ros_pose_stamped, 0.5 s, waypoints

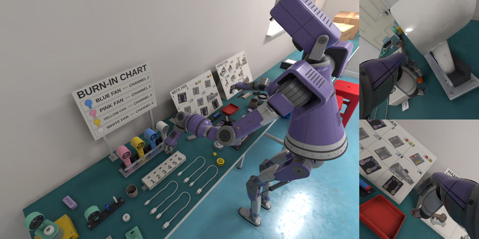R 468 -178 123, 41 2 -91, 90 15 41, 45, tips 15 17 124, 24 77 125, 6 77 125, -10 40 66. L 493 460 27, 0 1 -100, -1 -100 -1, 30, tips 15 -24 124, 24 -69 125, 7 -69 124, -10 -40 66. Base. Camera -98 918 899, 56 -51 -65, -70 -71 -5
right_pose: {position: {x: 0.4677, y: -0.1778, z: 0.1230}, orientation: {x: 0.635, y: 0.743, z: 0.143, w: 0.155}}
right_gripper: {position: 0.0446}
right_thumb: {thumb_x: 0.0152, thumb_y: 0.0172, thumb_z: 0.1239}
right_index: {index_x: 0.0238, index_y: 0.0768, index_z: 0.1254}
right_middle: {middle_x: 0.0060, middle_y: 0.0767, middle_z: 0.1251}
right_ring: {ring_x: -0.0097, ring_y: 0.0403, ring_z: 0.0658}
left_pose: {position: {x: 0.4930, y: 0.4597, z: 0.0273}, orientation: {x: -1.000, y: 0.004, z: -0.001, w: 0.003}}
left_gripper: {position: 0.0298}
left_thumb: {thumb_x: 0.0149, thumb_y: -0.0242, thumb_z: 0.1240}
left_index: {index_x: 0.0236, index_y: -0.0693, index_z: 0.1254}
left_middle: {middle_x: 0.0065, middle_y: -0.0687, middle_z: 0.1236}
left_ring: {ring_x: -0.0098, ring_y: -0.0403, ring_z: 0.0662}
base: {forward: 0.0000, left: 0.0000, turn_left: 0.000}

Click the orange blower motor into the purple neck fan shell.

right_pose: {position: {x: 0.4682, y: -0.1771, z: 0.1225}, orientation: {x: 0.635, y: 0.743, z: 0.142, w: 0.154}}
right_gripper: {position: 0.0449}
right_thumb: {thumb_x: 0.0153, thumb_y: 0.0170, thumb_z: 0.1239}
right_index: {index_x: 0.0238, index_y: 0.0764, index_z: 0.1251}
right_middle: {middle_x: 0.0068, middle_y: 0.0765, middle_z: 0.1248}
right_ring: {ring_x: -0.0098, ring_y: 0.0403, ring_z: 0.0657}
left_pose: {position: {x: 0.4933, y: 0.4569, z: 0.0203}, orientation: {x: -1.000, y: 0.005, z: 0.000, w: -0.001}}
left_gripper: {position: 0.0312}
left_thumb: {thumb_x: 0.0153, thumb_y: -0.0244, thumb_z: 0.1243}
left_index: {index_x: 0.0238, index_y: -0.0696, index_z: 0.1246}
left_middle: {middle_x: 0.0060, middle_y: -0.0717, middle_z: 0.1273}
left_ring: {ring_x: -0.0098, ring_y: -0.0395, ring_z: 0.0663}
base: {forward: -0.0001, left: 0.0001, turn_left: 0.000}
